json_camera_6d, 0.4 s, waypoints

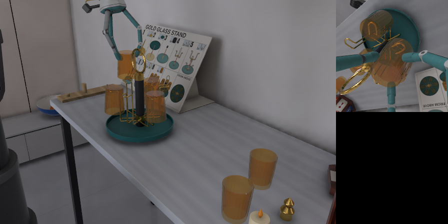R -144 -182 1014, 20 97 13, 42 -21 88, 50, tips 0 -30 198, 21 13 198, -35 19 199. Base. Camera 482, 1 -91 -41
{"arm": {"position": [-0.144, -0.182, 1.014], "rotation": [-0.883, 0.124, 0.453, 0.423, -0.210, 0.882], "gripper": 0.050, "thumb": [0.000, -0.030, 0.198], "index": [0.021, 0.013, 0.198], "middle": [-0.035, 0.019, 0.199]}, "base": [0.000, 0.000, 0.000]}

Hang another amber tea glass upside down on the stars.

{"arm": {"position": [-0.145, -0.139, 1.028], "rotation": [-0.886, 0.112, 0.450, 0.421, -0.213, 0.882], "gripper": 0.035, "thumb": [-0.001, -0.015, 0.195], "index": [0.018, 0.009, 0.197], "middle": [-0.016, 0.000, 0.193]}, "base": [0.000, 0.000, 0.000]}
